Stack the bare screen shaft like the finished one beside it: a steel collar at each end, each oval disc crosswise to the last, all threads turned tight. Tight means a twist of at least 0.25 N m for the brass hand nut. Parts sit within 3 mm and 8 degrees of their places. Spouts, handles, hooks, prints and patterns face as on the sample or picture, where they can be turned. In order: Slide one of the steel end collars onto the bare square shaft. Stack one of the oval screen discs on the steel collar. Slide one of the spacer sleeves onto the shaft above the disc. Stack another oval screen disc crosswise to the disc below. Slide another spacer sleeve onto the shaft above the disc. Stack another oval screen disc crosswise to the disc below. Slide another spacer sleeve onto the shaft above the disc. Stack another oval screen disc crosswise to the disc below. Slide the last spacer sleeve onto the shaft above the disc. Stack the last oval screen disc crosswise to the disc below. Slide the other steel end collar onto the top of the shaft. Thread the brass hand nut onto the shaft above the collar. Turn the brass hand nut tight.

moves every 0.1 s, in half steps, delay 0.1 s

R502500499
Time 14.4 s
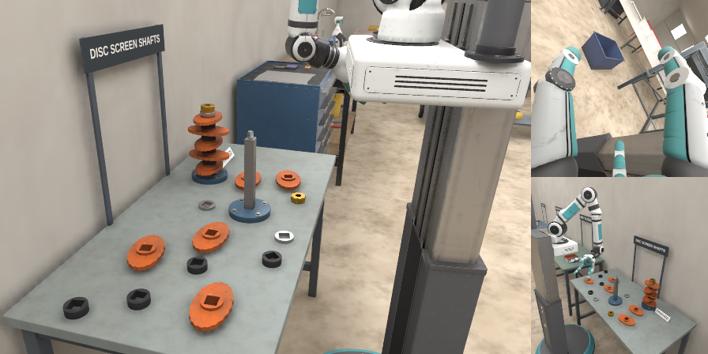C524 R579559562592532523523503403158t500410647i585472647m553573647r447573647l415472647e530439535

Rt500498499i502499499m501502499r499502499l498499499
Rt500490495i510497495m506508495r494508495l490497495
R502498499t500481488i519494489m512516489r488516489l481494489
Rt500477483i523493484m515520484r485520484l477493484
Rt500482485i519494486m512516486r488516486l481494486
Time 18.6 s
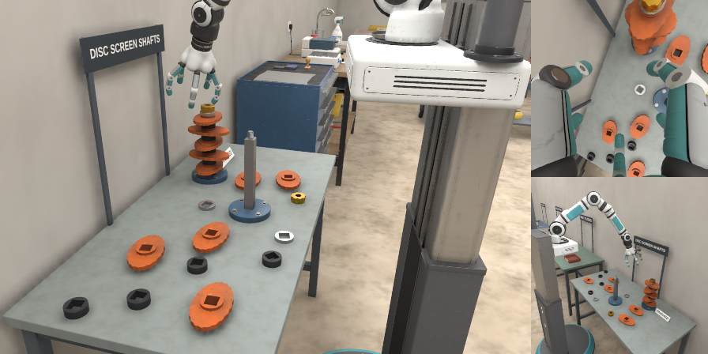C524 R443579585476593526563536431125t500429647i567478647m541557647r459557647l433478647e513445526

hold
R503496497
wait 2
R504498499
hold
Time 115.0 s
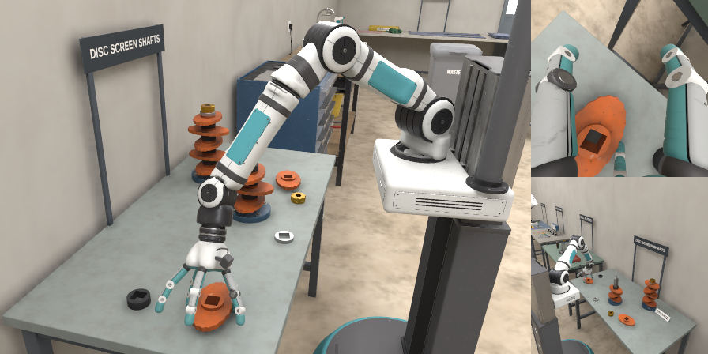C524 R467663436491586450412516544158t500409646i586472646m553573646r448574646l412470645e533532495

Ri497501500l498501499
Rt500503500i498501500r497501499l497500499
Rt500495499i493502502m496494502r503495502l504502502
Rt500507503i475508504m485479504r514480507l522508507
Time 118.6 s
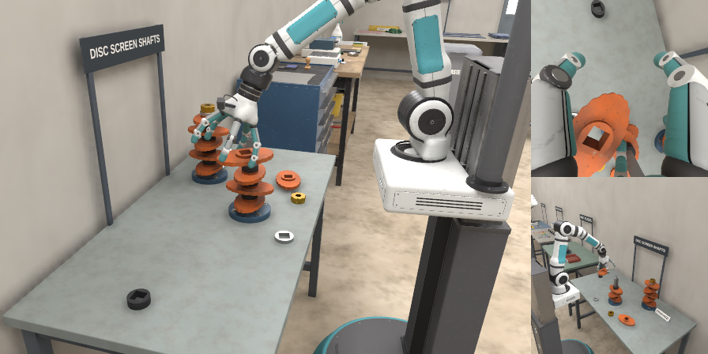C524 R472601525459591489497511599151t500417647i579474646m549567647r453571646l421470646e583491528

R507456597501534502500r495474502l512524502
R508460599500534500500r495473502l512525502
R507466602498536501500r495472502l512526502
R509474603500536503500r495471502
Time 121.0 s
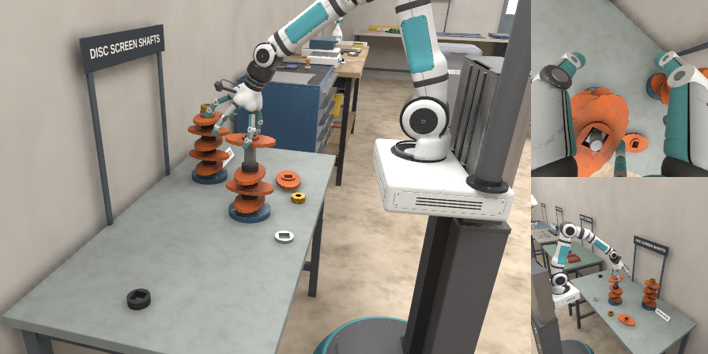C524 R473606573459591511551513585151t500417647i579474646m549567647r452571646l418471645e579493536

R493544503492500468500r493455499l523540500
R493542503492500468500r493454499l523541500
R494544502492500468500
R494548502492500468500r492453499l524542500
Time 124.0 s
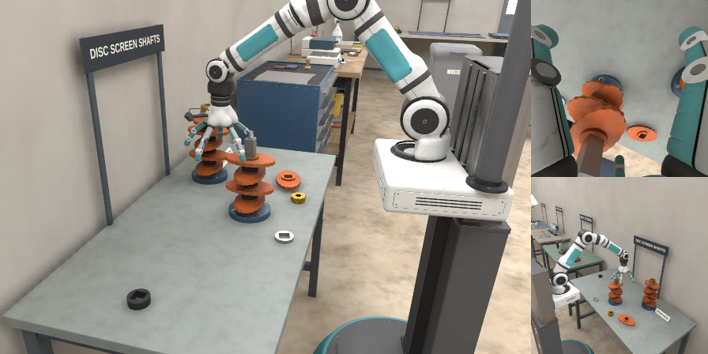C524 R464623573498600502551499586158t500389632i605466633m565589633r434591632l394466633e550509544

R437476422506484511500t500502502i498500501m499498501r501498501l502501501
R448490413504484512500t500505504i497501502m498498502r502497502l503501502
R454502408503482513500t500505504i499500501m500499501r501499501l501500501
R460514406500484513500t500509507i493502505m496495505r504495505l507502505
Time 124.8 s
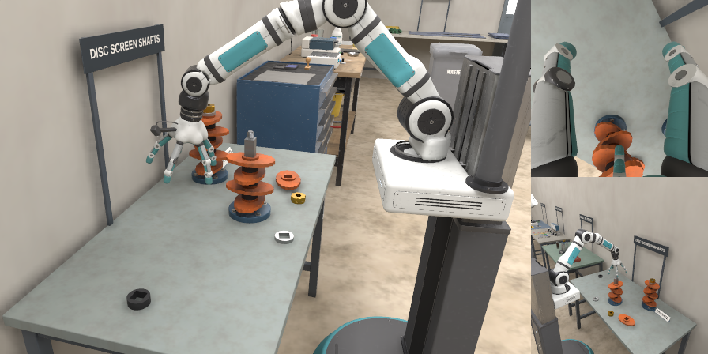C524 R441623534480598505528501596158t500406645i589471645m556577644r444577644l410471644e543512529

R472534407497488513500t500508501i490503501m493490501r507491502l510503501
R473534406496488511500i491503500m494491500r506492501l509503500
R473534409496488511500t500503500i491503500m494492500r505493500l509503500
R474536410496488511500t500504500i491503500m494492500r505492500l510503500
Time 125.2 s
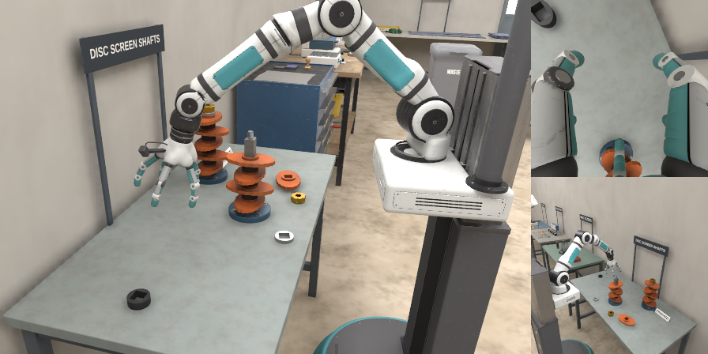C524 R434629516472596502520504598150t500415647i577475647m548566647r452567647l422475646e539516522

R474536410498488510500t500507500i490503500m494491500r506492500l510503500
R473534409496490508500t500509500i495502500m497496500r506492500l505502500
R474536408495490509500t500510500i495502500m497496500r503496500l505502500
R474536408495490509500t500509500r502497500l503501500
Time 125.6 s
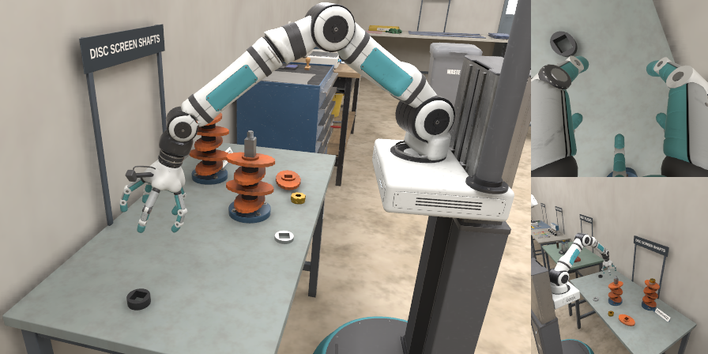C524 R428638496466594498512507599130t500423647i567478646m541557646r458558647l433478646e534523514

R474536408495490509500t500509501i482506500m489484500r510486500l519506500
R474536408495490509500t500497499i499500500m499499500r500499500l501500500
R474536410495490509500t500498499r499501500
R474536410495492509500t500500499i505498500m503505500r497504500l494498500
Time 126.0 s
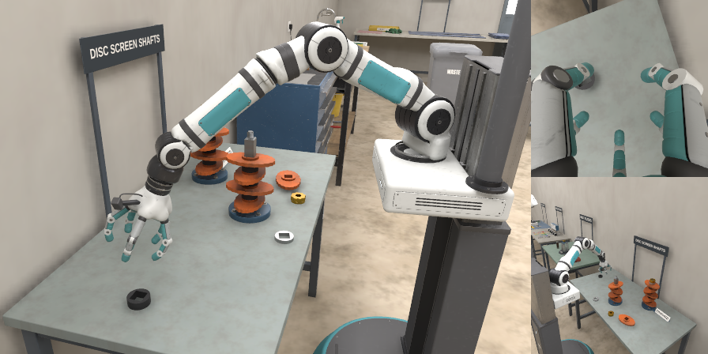C524 R421647473460591491503511599113t500430647i558481647m536549647r463550647l442481647e529533505

R474534410495492509500t500504500i504499500m503504500r498503500l496499500
R479528427495494507500
R487518452497496505500
R496506475
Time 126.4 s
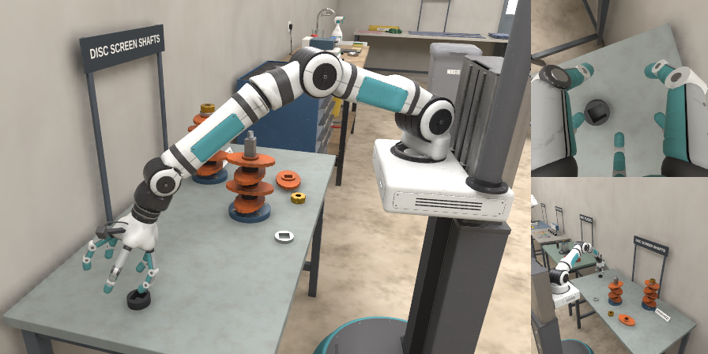C524 R416654455456589487498514599119t500432647i564479647m539554647r460554647l436480647e525546497

R499498493497498503500
hold
R503498503
hold
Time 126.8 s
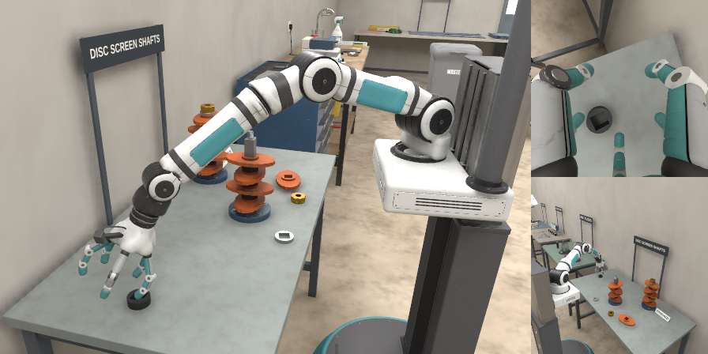C524 R415655453455588485496515599119t500433647i564479647m540555647r460554647l436479647e525548496

R503510503
R501526504
R501538504503500500500
R503540503
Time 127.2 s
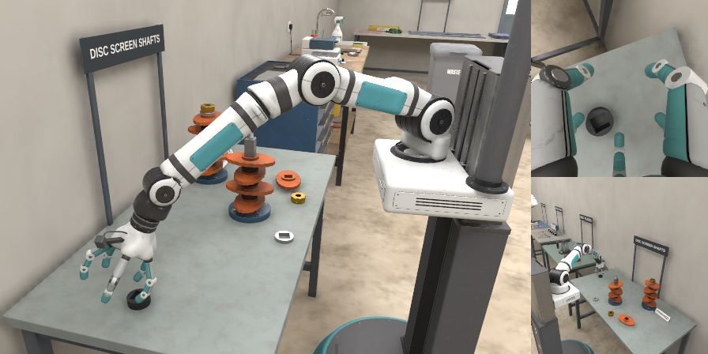C524 R415659453455588485496515599119t500433647i564479647m540555647r460554647l436479647e524550496

R504532502
R504522502t500503500i499500500l501500500
R503510503t500502500i500499500
R504502502t500507500i493502500m496494500r504494500l508502500
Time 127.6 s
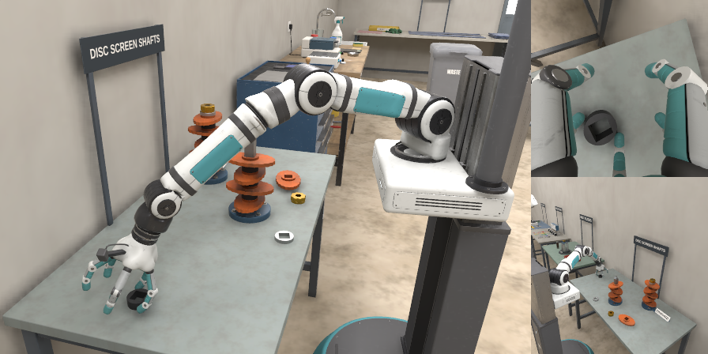C524 R415665453455588486496514599119t500433647i564479647m540555647r460554647l436479647e523555495

R505498503t500499500i500500499m500500499r500501500l501500500
R507498502t500502500i497501500m498498500r501499500l502501500
R507500502t500501500i496501500m498497500r502497500l503501500
R507500502t500503500i495502500m497496500l505502500
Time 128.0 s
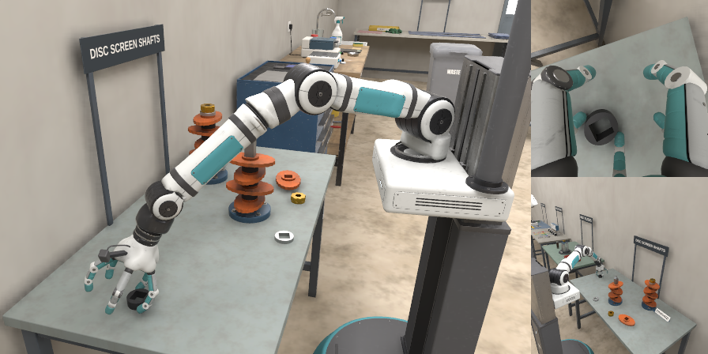C524 R416666454455588486496514599113t500436647i561480646m538553646r462553647l440480647e523555495

R507500502t500503500i495502500m497496500
R505500503t500504500i495502500m497496500r503496500l505502500
R505500503t500506500i495502500m497496500r504494500l505501500
R507500502t500504500i495502500m497496500r503496500l505501500
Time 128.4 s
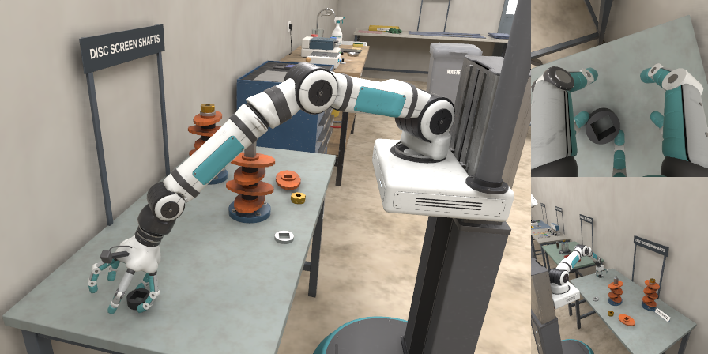C524 R417667454455588486496514599104t500440647i556482647m535548647r465549647l444482647e523554495

Rt500505500i495502500m497496500r500500499l500501500
R504496502t500502500i498500500m499498500r501498500l502501500
Rt500511498i485505497m491487497r509486497l516506497
Rt500521495i471509492m482475492r519472492l531511492
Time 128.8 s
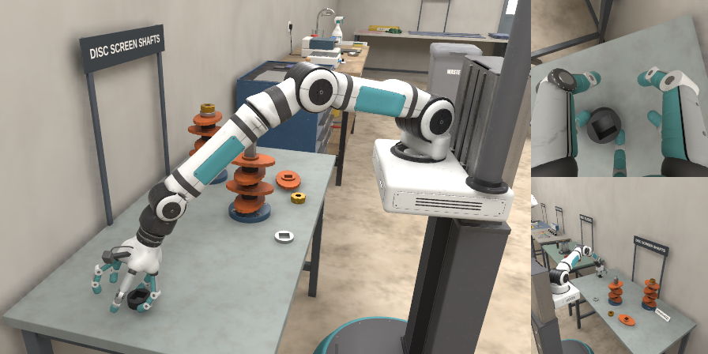C524 R417667454455588486496514599095t500446647i550484647m532544647r467547647l447482647e523554495

Rt500526493i465511487m478470488r522467487l537514487
Rt500493501i511497502m506508502r495501501l493502501
Rt500484504r484504503l483504503
Rm515521507r479506504l477505504
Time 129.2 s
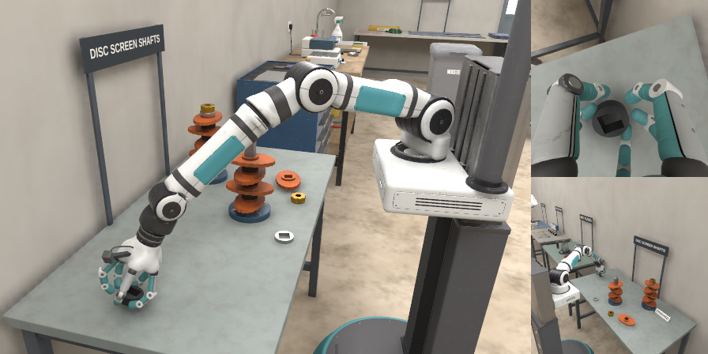C524 R417667454455588486496514599052t500466642i524492639m515521640r486539643l468477643e523554495

R505484506500496500500i511496502r486502501l486504501
R507460512502492499500r492500500l491506500
R518438532503490497500r496498500l496506500
R531428555505488496500r499497500l500506500
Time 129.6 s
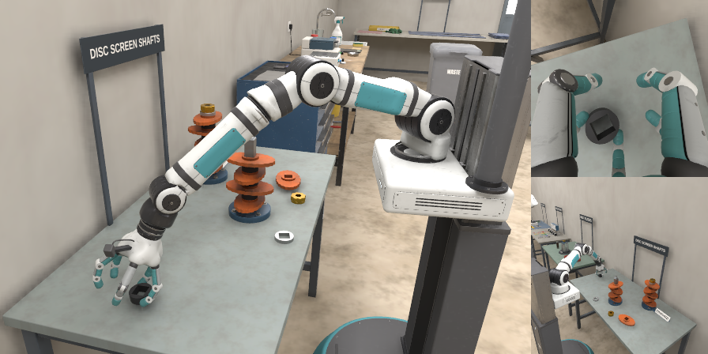C524 R418662456456589485493513599092t500448646i549484646m530541646r463546647l442483647e524550496

R539428571505490496500r501496500l503505500
R544432577505492496500r503495500l505504500
R546438579505494496500r504494500l507504500
R545440582503494497500r504493499l508504499
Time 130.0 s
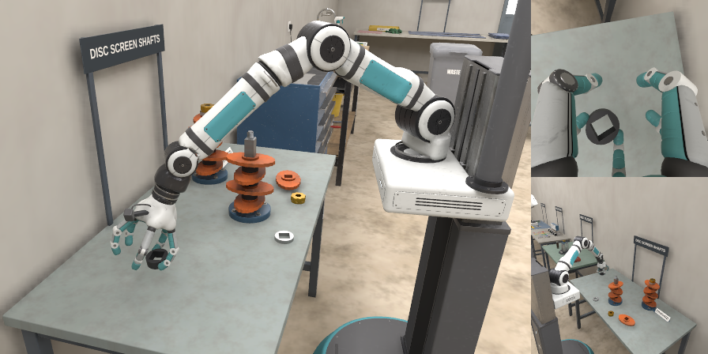C524 R425649469459590485487510599092t500448646i549484647m530542647r464547647l442484647e530533504

R546440583502496496500r504492499l509504499
R546440583502496496500r503492499l508504499
R548442582502496496500r502492499l508504499
R548444582502498496500r501492499l507505499
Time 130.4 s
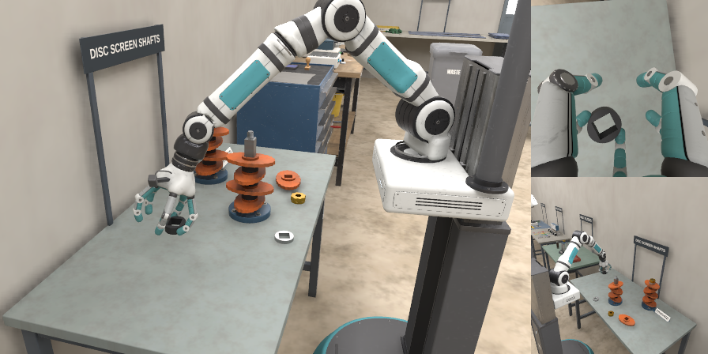C524 R435637486461591485483509598089t500448646i549484647m530542647r469545647l448483647e539518513

R548444582r501492499
R546444583503500497500r501491499l506506499
R548444585r500491499l505507499
R548444585500500497500
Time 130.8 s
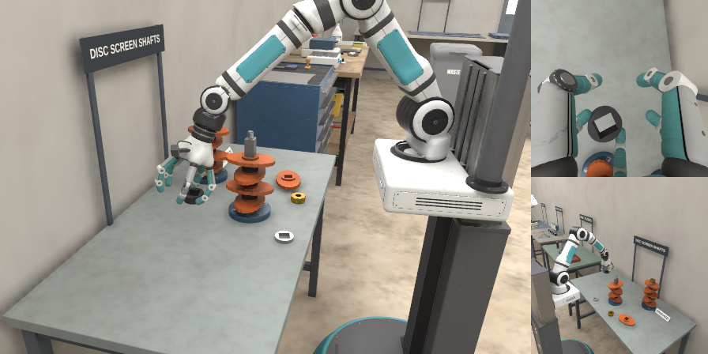C524 R445625503463592486482508598088t500448646i549484647m530542647r470544646l450482646e550507521

R549444584r499491499l505508499
R546446583499502498500
R548448585499504498500r499490499l505509499
R548448585499504498500
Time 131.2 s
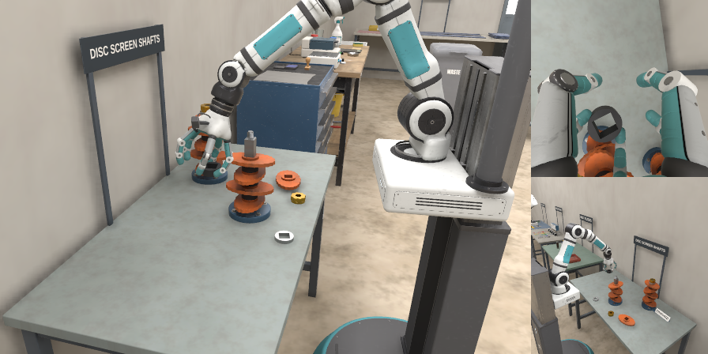C524 R456612524463592485483509598088t500448646i549484647m530542647r470544646l451482646e562499528

R549448586499506498500
R549450586497506500500r499489499l505510499
R550456588497506500500r498489499
R551460590497508500500
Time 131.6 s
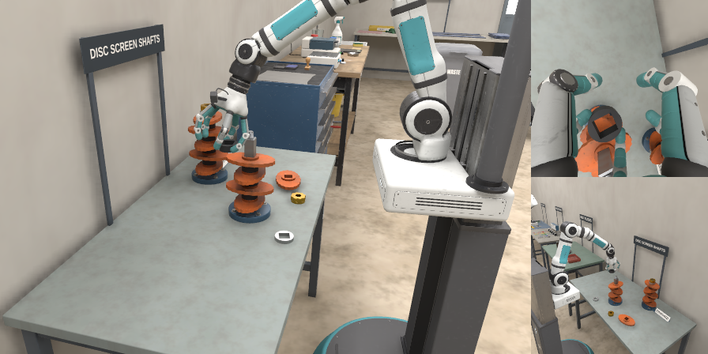C524 R465603540463592485486511598088t500448646i549484647m530542647r470544646l451482646e575494532

R553466591497510500500l505511499
R551472592497510503500r498488499
R544482580498508501500l505512499
R534490558498506501500
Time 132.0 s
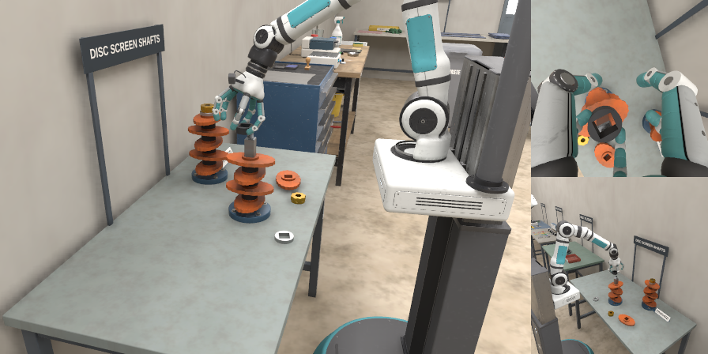C524 R477595561461591485493514599088t500448646i549484647m530542647r470544647l450482647e584491535

R518496532501504502500r498487499
R507498512l506512499
hold
Rr498486499
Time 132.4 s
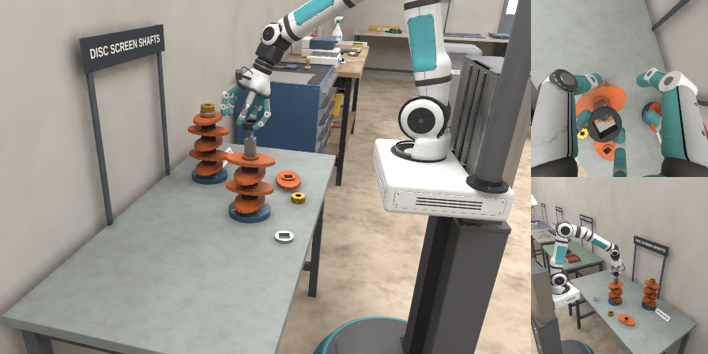C524 R480594567460590486495513599088t500448646i549484647m530542647r470544647l450483647e586491535

hold
Rl507513498
Rr498485498
R502500499
hold
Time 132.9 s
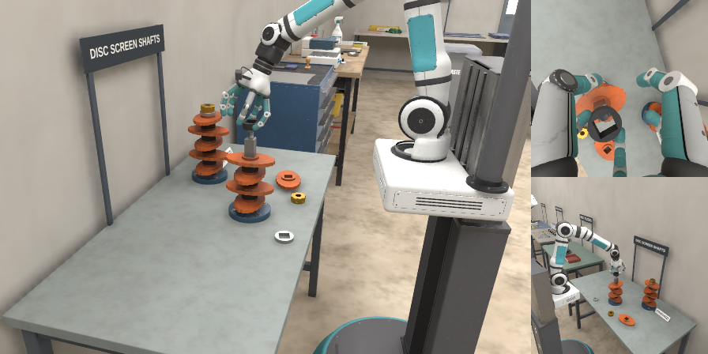C524 R480594567460590486495513599088t500448646i549484647m530542647r470544647l449483647e586491535

Rr497484497
Rl508514498
hold
R503500500498502501500
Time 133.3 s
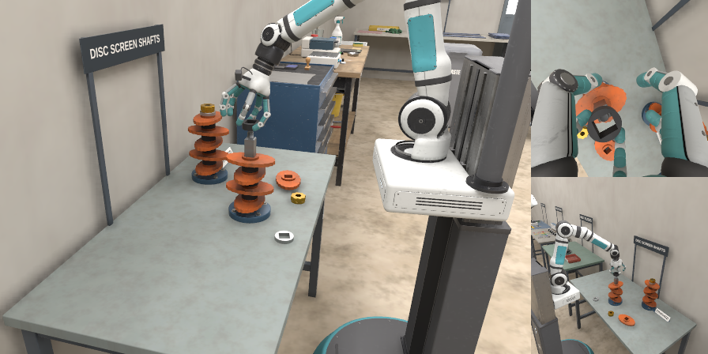C524 R480594567460590486495513599088t500448646i549484647m530542647r470543647l449483647e586491535

R503510500497502503500r497484497l508514497
R503522500497502505500l509515497
R501530502r497483497
R503532503498500504500
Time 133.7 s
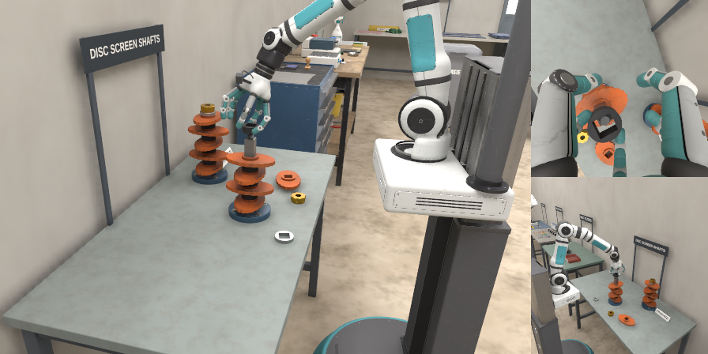C524 R480598567457589485496515599088t500448646i549484647m530542647r469544646l450483647e585491536

R503532500498500501500
R503534500r497482497
R502540499l508515497
R503546500r497481497l509516497
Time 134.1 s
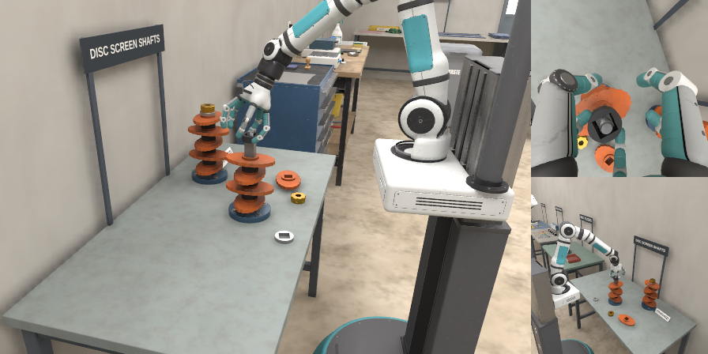C524 R480604567457589484496516599088t500448646i549484647m530542647r470544646l450483647e582492538

R503546500
R503538500t500498500i503499500m502502500r496483498l507515497
R503526500t500494500i506498500m504505500r493486498l503514498
R502512499t500491500i509497500m506508500r490489499l498513498
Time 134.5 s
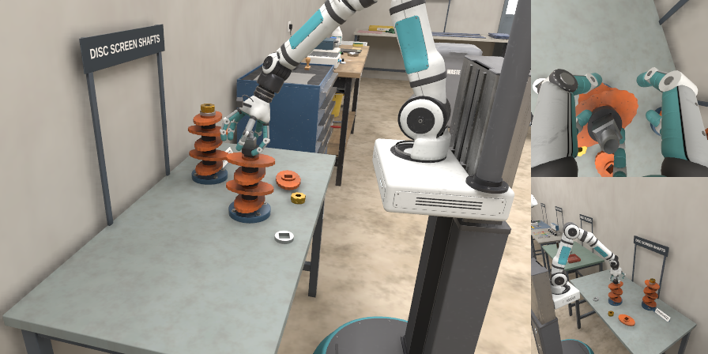C524 R480614567457589484496516599089t500448646i549484647m530542647r469544646l450483647e577494540

R499502498t500489500i510497500m506509500r487493499l493512499
R496496498t500489500i511496500m507510500r485498499l489509499
R495494497t500489500i511496500m507510500r483502500l485506500
R495494497t500490500i511497500m507509500r483506499l483503499
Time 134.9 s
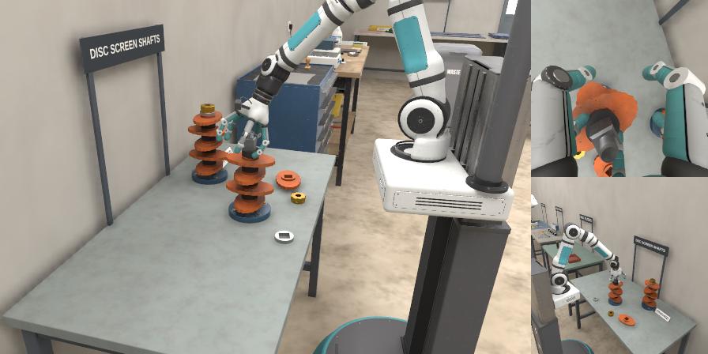C524 R478615567457589484496515599112t500434647i562480647m538553647r462547647l441485646e576494541

R499496498t500493500r484506499l484503499
Ri504499500m502503500r489505498l489498499
Rr500506500l499493500
Rr507505501l504490501
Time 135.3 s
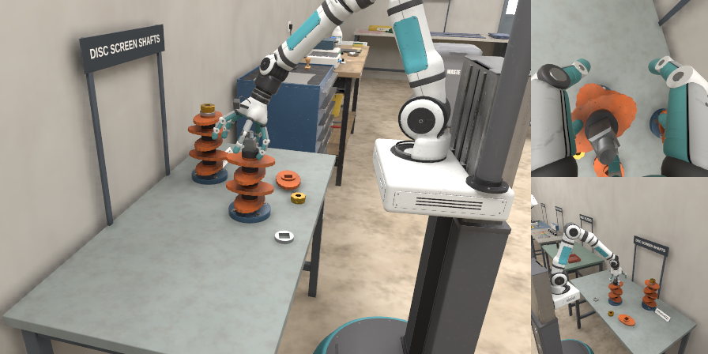C524 R478615566457589484496516599134t500426647i570477647m544560647r444554646l423487646e575495541

Rr509504501l505492501
R502496499504492499500r509503501l503495501
R504496499509484498500
R510494500513476497500r503501500l501499500
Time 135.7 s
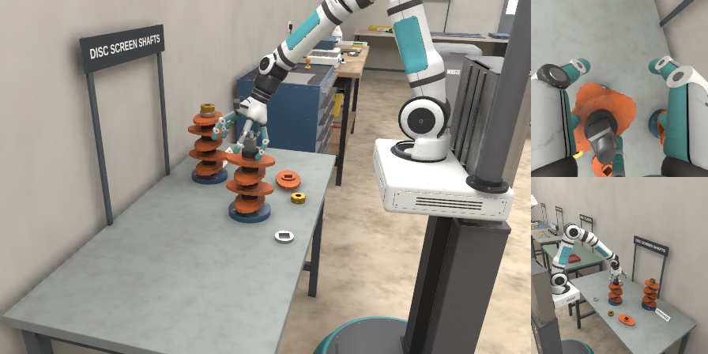C524 R478615566457589484494514599133t500426647i570477647m544560647r453559647l428478647e575495541

R517490502515470496500t500497500i503499500m502502500r499503500l498499500
R525486506517466496500t500494500i506498500m504505500r497505500l495498500
R530486509519468498500t500491500i509497500m506508500r495508500l492497500
R536486512519468498500t500489500i510496500m506509500r494509500l490496500
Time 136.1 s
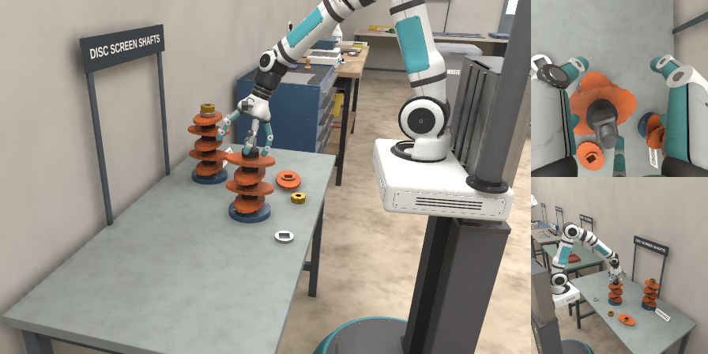C524 R482613567463592487471502596140t500422647i574476647m546563647r454563647l425476647e577494540

R538488516519468498500t500490500i511496499m506509499r493509499l489496499
R539488520519468498500t500489497i510497497m506509497r494509497l490496497
R538488521519470498500t500488495i510497495m506509495r494508495l490497495
R534492524519470498500t500488494i511497494m507509494r494509494l490497494
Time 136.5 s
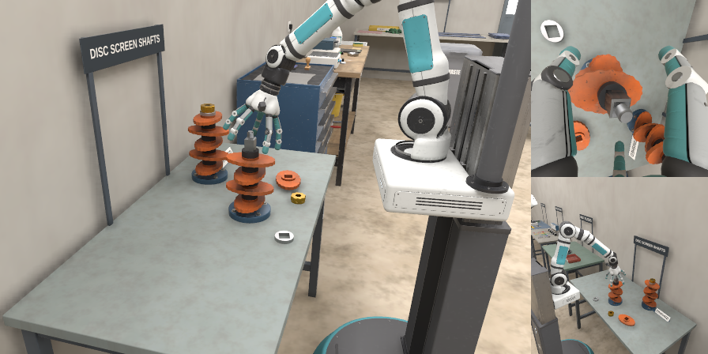C524 R488611570467594491451491587158t500410646i586472646m553573646r447573646l414472646e582492538

R533496528519468498500t500489494i510497494m506508494r494508494l490497494
R529500530520468497500t500495496
R526502533519470495500l496499497
R525504534517470496500
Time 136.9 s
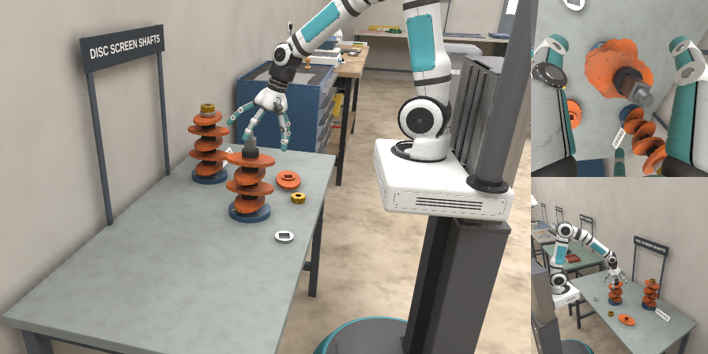C524 R496610576470595498430480569158t500397639i598468639m560583639r440583639l403468639e586491536

R522506536519468498500
R519510536520468497500
R519512536519470495500
R520512538518470493500
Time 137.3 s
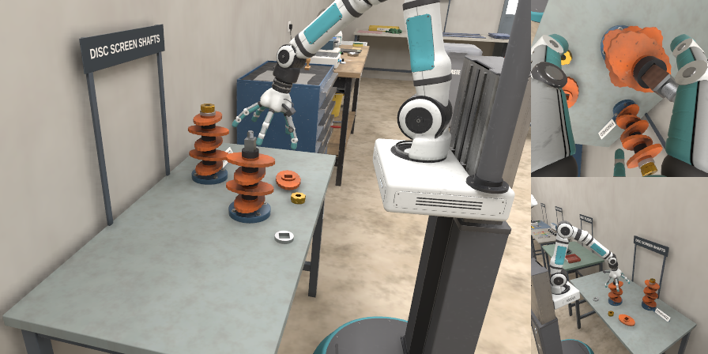C524 R500612583472596503417474550158t500397638i598468639m561583639r439584639l402468638e586491537

R519512539518468493500
R517514537518468493500
R517516537518468493500
R517518537517468492500
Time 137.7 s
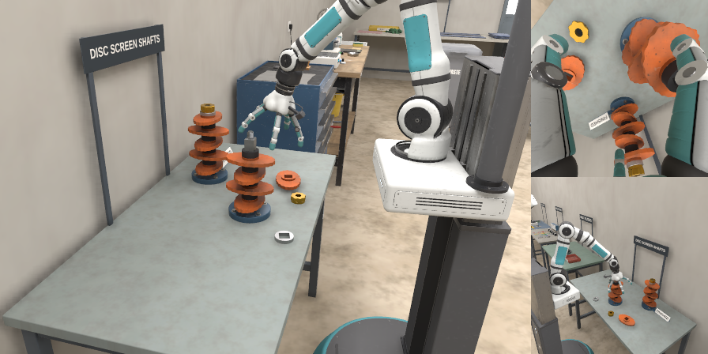C524 R504615593475596510406474522158t500397638i598468639m561583639r439584639l401468638e585492539

R517518537517470492500
R517518537517470492500
R518520535515468490500
R516522536515468490500
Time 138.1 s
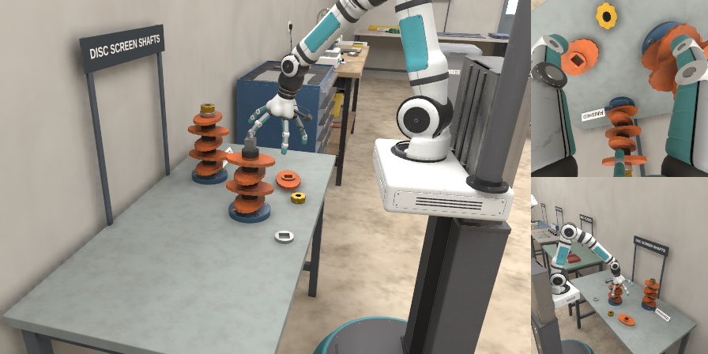C524 R507620601478596516402479496158t500397638i598468639m561583639r439584639l401468638e582493543

R516522536515468490500
R516524536514468489500
R516524536514468489500
R516524536514468489500
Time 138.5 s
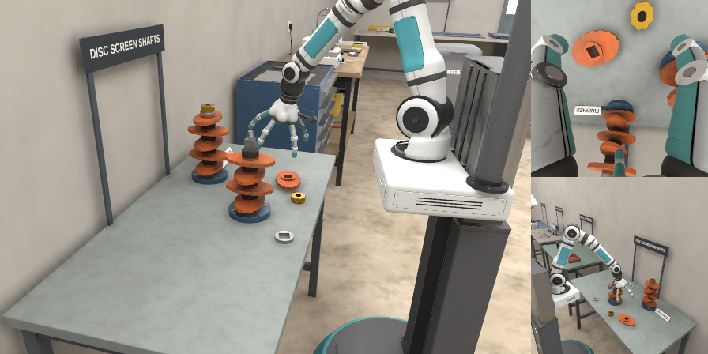C524 R511625609481596521405488470158t500397638i598468639m561583639r439584639l401468638e579495547

R513524536513470487500
R513526536513470487500
R512526537513468487500
R512526537512468486500
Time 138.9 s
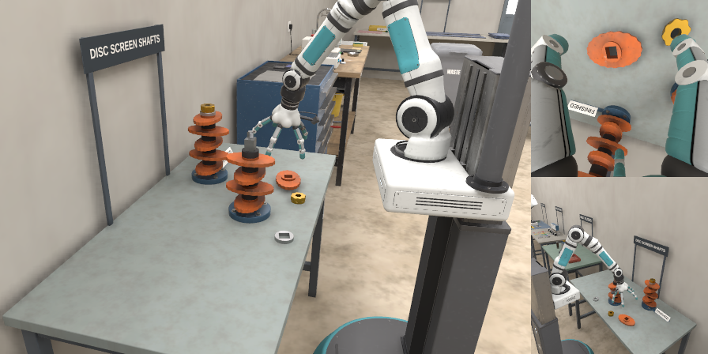C524 R513631617484595526415500448158t500397638i598468639m561583639r439584639l401468638e575497552

R513528536512468486500
R513526536512468486500
R510526535512470486500
R512526534510470484500
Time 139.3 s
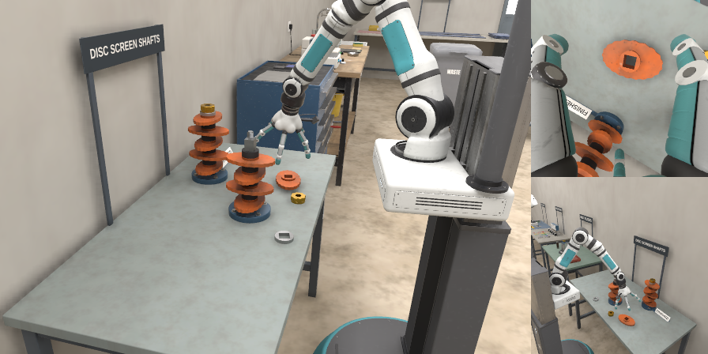C524 R516637625488594531431514429158t500397638i598468639m561583639r439584639l401468638e571501558

R513528536510468484500
R512526537510468484500
R510526535509470482500
R512526534509470482500
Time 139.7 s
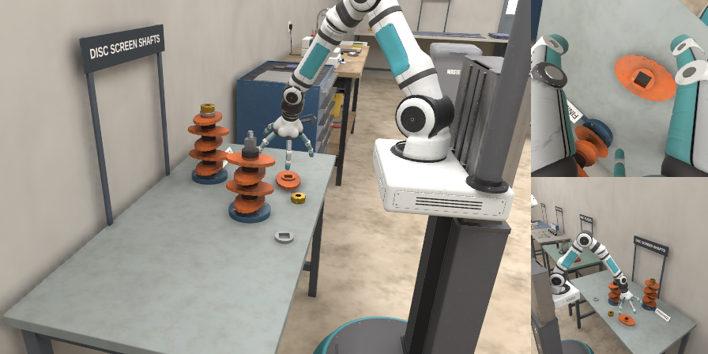C524 R518643633492593535452527417158t500397638i598468639m561583639r439584639l401468638e568505564

R512526534509470482500
R512526534508470481500
R512526534508470481500
R512526534506468482500
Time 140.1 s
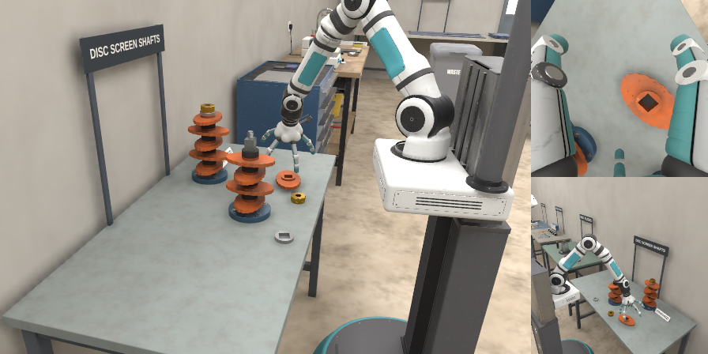C524 R520649641497592539476537410158t500397638i598468639m561583639r439584639l401468638e564510569

R511524532506470482500
R510518525504478486500
R507510515504486492500
R505504506
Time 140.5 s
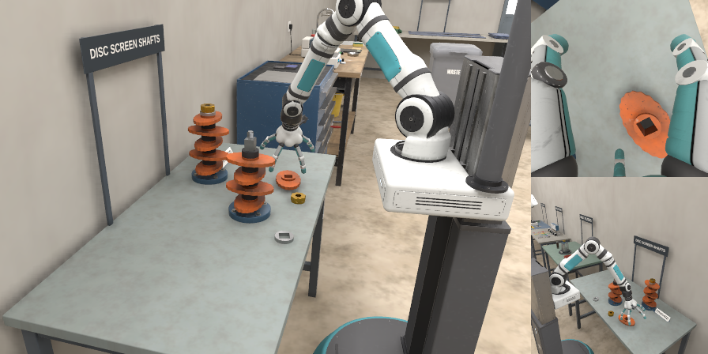C524 R522654647499591541497541409158t500397638i598468639m561583639r439584639l401468638e562515575

hold
hold
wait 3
R500496497
hold
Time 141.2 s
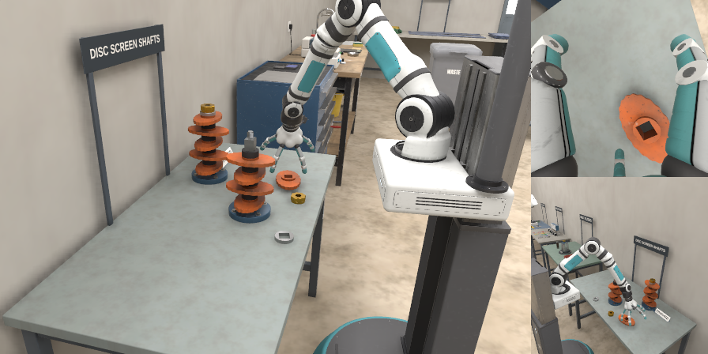C524 R522655648499591542500542409158t500397638i598468639m561583639r439584639l401468638e562516575

hold
R503500497
R504514499
R504528502
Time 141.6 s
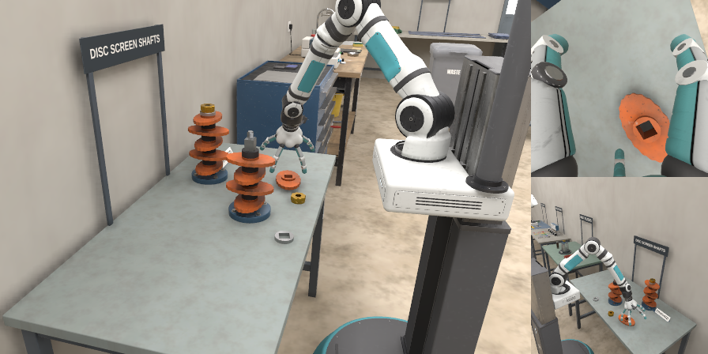C524 R522655647499591542500542409158t500397638i598468639m561583639r439584639l401468638e562516575

R505538503502502499500
R504540502t500503502i496501502m498498502r502497502l502500501
R503530500500500500500t500506504i493502504m496495504r504495504l505501503
R502516499t500509506i490503506m494492506r506492506l508502506
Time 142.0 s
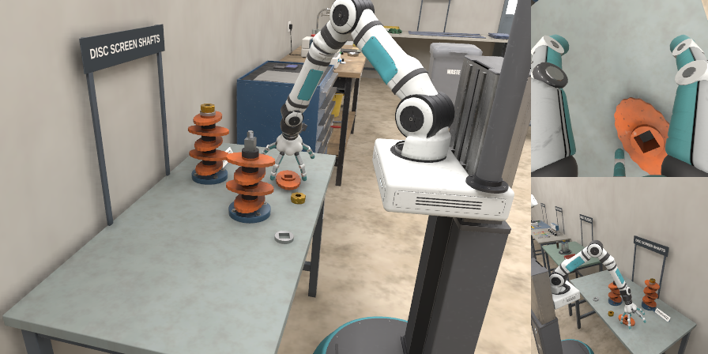C524 R523664648500591542500542409158t500398639i597469640m560583639r440583639l402468638e559521579

R502504493t500510506i489503506m494491506r506491506l510503507
R502498486t500510505i490503505m493490505r507490505l510504506
R502494486t500508503i490503503m500501500r499502499l511504504
R501494489t500507501
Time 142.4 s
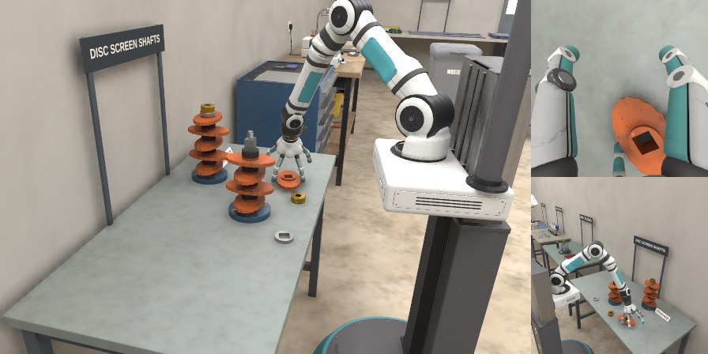C524 R523665646500591542500542409158t500410646i585472646m555573645r445573645l413472645e558522579

R501496494t500505500i495502500l503501500
Rt500504500l503501500
Rt500500501i488504503m491488505r509489505l513504503
Rt500513504i469510504m479471509r521471509l533511505
